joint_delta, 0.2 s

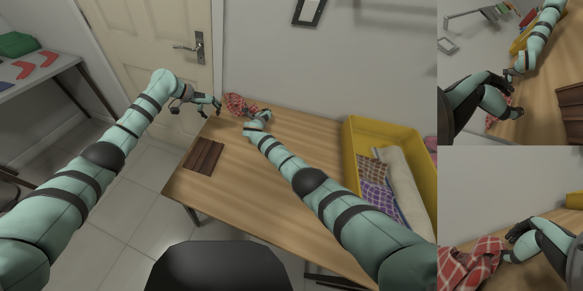R joints 54 11 -31 43 -23 -65 168, 737 -202 19, 84 11 -53, 24 -95 18, 26, tips 13 20 104, 18 58 105, 3 58 105. L joints 64 22 -25 58 106 -83 -31, 616 28 117, 5 -25 -97, -18 95 -26, 36, tips 13 -15 104, 18 -63 105, 3 -63 105. Torso joints 236. Base. Head 0 46. Camera 144 0 551, 59 0 -81, 0 -100 0

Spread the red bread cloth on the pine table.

R501498500497499500501491t500506500i500496500m500497500 L500500500500500500500499t500500500i500501501m500500500 B500500500
